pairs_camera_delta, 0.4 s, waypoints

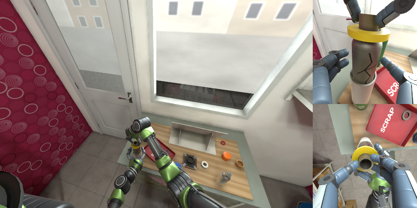R -148 267 774, 0 75 66, 97 17 -19, 22, tips 0 -20 145, 12 19 146, -12 19 146. L -146 333 823, -12 -52 85, 99 -8 9, 66, tips 0 42 146, 12 -41 147, -12 -41 147. Base. Camera 982, 0 -75 -66

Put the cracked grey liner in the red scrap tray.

R: position x=+0 y=+0 z=+0 grip=-15 thumb thumb_x=+0 thumb_y=+13 thumb_z=-5 index index_x=+0 index_y=-11 index_z=-4 middle middle_x=+0 middle_y=-11 middle_z=-4 | L: rotation rx=+0.0 ry=+0.0 rz=+0.1 grip=-14 thumb thumb_x=+0 thumb_y=-8 thumb_z=+0 index index_x=+0 index_y=+8 index_z=+0 middle middle_x=+0 middle_y=+8 middle_z=+0 | base forward=+0 left=+0 turn_left=+0.0
